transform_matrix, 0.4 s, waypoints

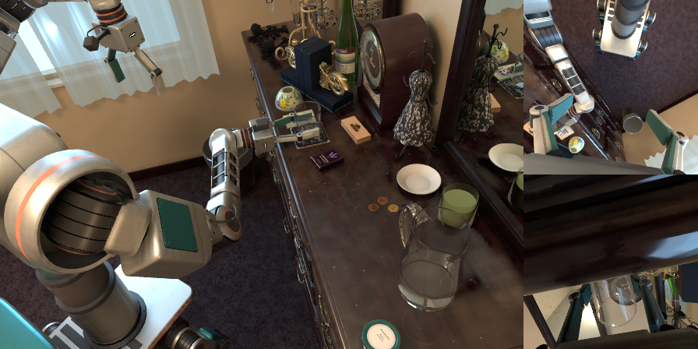R 741 -301 909, 71 -71 0, 71 71 0, 73. L 419 -16 1168, 0 0 -100, 0 100 0, 144. Camera -95 -849 1705, 52 49 -70, 57 -81 -15
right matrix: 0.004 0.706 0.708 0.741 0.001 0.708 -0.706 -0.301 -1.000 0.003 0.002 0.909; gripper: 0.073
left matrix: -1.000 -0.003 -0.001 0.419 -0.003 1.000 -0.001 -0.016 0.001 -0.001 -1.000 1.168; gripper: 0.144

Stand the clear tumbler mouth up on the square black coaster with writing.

right matrix: 0.004 0.706 0.708 0.741 0.000 0.708 -0.706 -0.301 -1.000 0.003 0.003 0.898; gripper: 0.063
